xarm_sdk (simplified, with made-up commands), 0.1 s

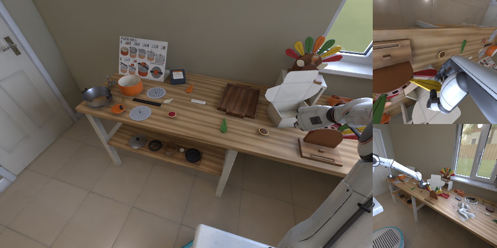R 775 -246 1010, 86 -31 -42, -5 75 -66, 20, tips 23 38 155, 24 93 157, 9 64 89, -14 61 79, -31 60 72. Base. Camera 19 178 1600, 66 19 -72, 28 -96 0
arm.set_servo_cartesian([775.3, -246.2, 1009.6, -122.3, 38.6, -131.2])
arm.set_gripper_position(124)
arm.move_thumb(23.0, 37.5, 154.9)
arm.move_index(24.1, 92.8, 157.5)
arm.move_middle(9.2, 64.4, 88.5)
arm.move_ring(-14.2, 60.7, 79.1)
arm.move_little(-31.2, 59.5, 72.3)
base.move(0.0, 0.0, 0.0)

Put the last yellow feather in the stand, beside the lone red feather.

arm.set_servo_cartesian([775.1, -246.1, 1009.8, -122.3, 38.6, -131.3])
arm.set_gripper_position(29)
arm.move_thumb(25.0, 51.6, 149.8)
arm.move_index(26.4, 79.2, 150.7)
arm.move_middle(9.3, 64.5, 88.4)
arm.move_ring(-14.7, 60.6, 79.1)
arm.move_little(-30.6, 59.5, 72.4)
base.move(0.0, 0.1, 0.0)
